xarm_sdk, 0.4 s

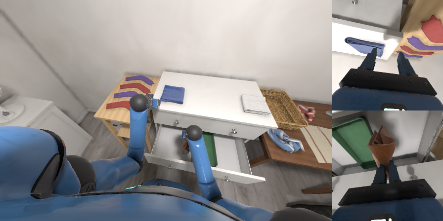R 436 -63 279, 31 0 -95, 0 100 0, 13. L 538 180 467, 69 -1 -72, 0 100 -2, 58. Base. Head 11 52. Camera 104 15 964, 61 12 -78, 20 -98 0
right.set_servo_cartesian([435.7, -63.4, 279.4, 179.8, 18.3, -179.8])
right.set_gripper_position(116)
left.set_servo_cartesian([537.7, 179.9, 466.5, -178.4, 43.8, -179.0])
left.set_gripper_position(526)
base.move(0.0, 0.0, 0.0)
head.move(11.5, 51.6)

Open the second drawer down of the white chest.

right.set_servo_cartesian([435.8, -63.4, 279.0, 179.7, 18.3, -179.9])
right.set_gripper_position(63)
left.set_servo_cartesian([538.0, 179.8, 466.0, -178.4, 43.8, -179.0])
base.move(0.0, -0.1, 0.0)
